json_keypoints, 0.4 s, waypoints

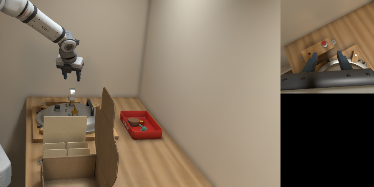R 518 201 160, 34 42 -84, 76 -65 -2, 52. Camera -118 -1182 615, 57 76 -31, 82 -57 11
{"arm": {"points": [477.3, 150.5, 260.5, 491.1, 224.5, 160.4, 545.4, 177.6, 158.9]}}

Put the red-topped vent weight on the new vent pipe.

{"arm": {"points": [491.1, 179.6, 192.0, 504.5, 260.2, 97.1, 563.0, 218.9, 97.3]}}
